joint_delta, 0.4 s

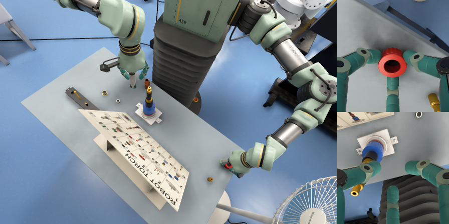R joints 103 30 -90 112 -114 112 17, 438 -104 240, 0 0 -100, -89 -46 0, 38, tips 0 -27 146, 23 14 147, -24 13 146. L joints 88 54 -112 81 -109 78 49, 523 411 19, 0 -1 -100, 70 71 -1, 33, tips 0 24 146, 22 -13 146, -20 -12 146. Torso joints 321. Base. Camera 746 103 744, -43 -6 -90, -39 91 12

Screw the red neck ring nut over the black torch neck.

R439652449565445437452501t500500500i501500500m500500500 L500500500500500500499484t500486493i482511490m519511490 B500500500
